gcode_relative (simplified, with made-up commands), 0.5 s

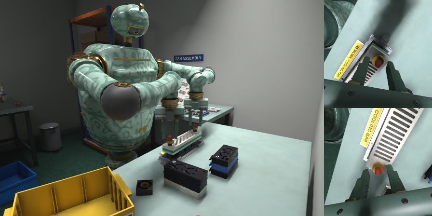R 339 -68 907, 0 1 -100, 87 49 0, 36. L 370 135 906, 1 -1 -100, 97 26 1, 36. Base. Camera 671 -682 1179, -50 84 -22, 86 51 -1

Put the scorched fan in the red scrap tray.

T1 G91 G1 X8.0 Y-55.0 Z25.9 A0.1 B-0.1 C0.7 S62.8
T2 G91 G1 X3.7 Y27.4 Z61.4
